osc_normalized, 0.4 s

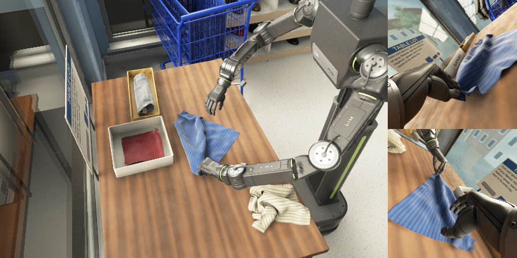R 503 -122 900, 11 13 -99, 76 63 17, 42, tips 13 12 104, 18 67 105, 3 67 105, -10 67 102, -23 68 92. L 615 147 847, 26 -34 -90, -56 71 -43, 0, tips 13 -31 105, 21 -38 104, 5 -39 106, -11 -38 103, -24 -40 92. Base. Camera 770 876 1906, -11 -67 -74, -98 19 -3

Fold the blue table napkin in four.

[-0.188, 0.240, -0.114, -0.093, 0.054, -0.003, -0.05, 0.000, 0.000, 0.000, 0.000, 0.000, 0.000, 0.000, 0.000, 0.000, 0.000, 0.000, 0.000, 0.000, 0.000, 0.000, 0.000, 0.000, 0.000, 0.000, 0.000, 0.000, 1.00, 0.000, 0.000, 0.000, 0.000, 0.000, 0.000, 0.000, 0.000, 0.000, 0.000, 0.000, 0.000, 0.000, 0.000, 0.000, 0.000, 0.000, 0.000]
